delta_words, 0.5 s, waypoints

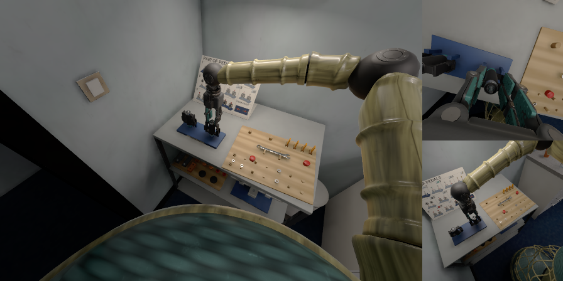R 11 539 605, 1 100 0, 87 -1 -50, 38. Camera 684, 0 76 64, 100 0 0

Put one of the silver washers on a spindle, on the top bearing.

R right 7 up 47 near 5
